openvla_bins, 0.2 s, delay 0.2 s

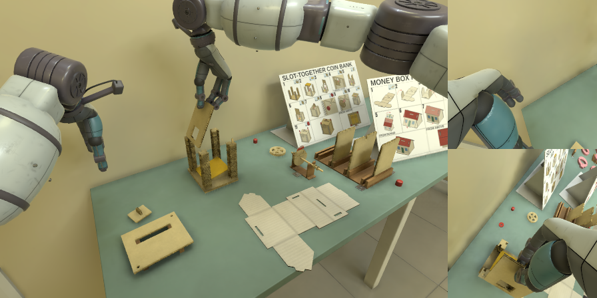R -58 -137 741, -32 90 30, 81 9 58, 1, tips 22 48 153, 30 69 155, 6 69 154. L -324 11 641, 6 86 50, 50 41 -76, 98, tips 21 1 153, 30 -117 155, 6 -117 155. Base. Camera 517, -6 -86 -51

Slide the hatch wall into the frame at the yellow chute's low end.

128 130 129 128 128 128 0 128 128 128 128 128 128 128 128 128 128 128 128 128 128 128 209 128 128 128 128 128 128 128 128 128 128 128 128
